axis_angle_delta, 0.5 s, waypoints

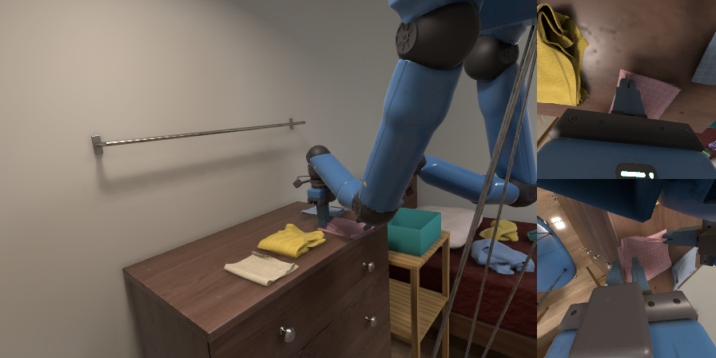R 349 -37 240, 57 10 -82, 82 -13 55, 20. L 499 -40 216, -1 -1 -100, 0 -100 1, 2. Base. Camera -78 763 558, 70 -69 -18, -71 -70 -10

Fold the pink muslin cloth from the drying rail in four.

right position: 0.0 0.0 0.0
left position: 0.1 0.0 -0.5; rotation: 0.92 -0.38 0.01 0.8; gripper: 0.0
base: 0.0 0.0 0.0
